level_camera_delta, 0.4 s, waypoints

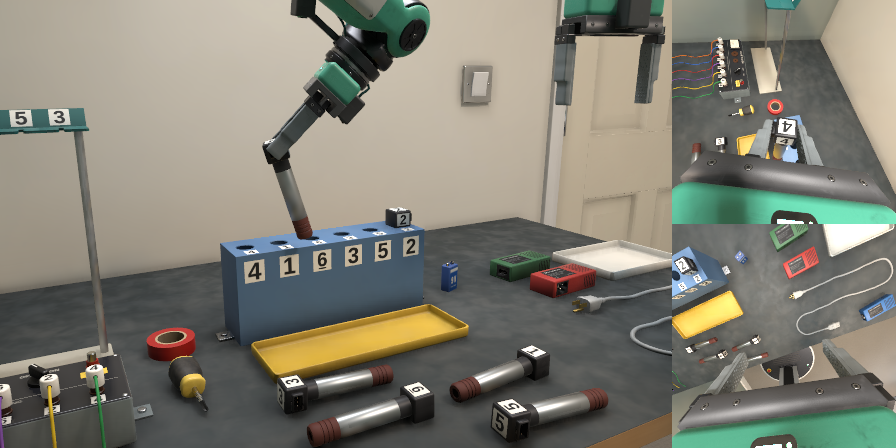R 344 15 735, 0 100 0, 97 0 26, 110. L -74 73 717, -69 72 -4, -9 -3 100, 34. Camera 344, 0 24 97, 100 1 0

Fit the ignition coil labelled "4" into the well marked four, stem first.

R500500500500500500500 L453498524494505533466
